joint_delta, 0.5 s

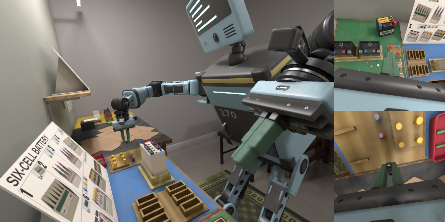R joints 120 56 -101 91 -88 82 -55, 541 -365 78, 0 0 -100, 100 -1 0, 13. L joints 142 82 -95 128 80 -66 36, 496 342 284, 69 -17 -70, -24 -97 0, 0. Torso joints 406. Base. Camera 675 485 408, -41 -88 -22, -89 44 -10

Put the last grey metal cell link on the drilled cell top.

R580447536552557590601487 L497500497500497503501501 T502 B500500500
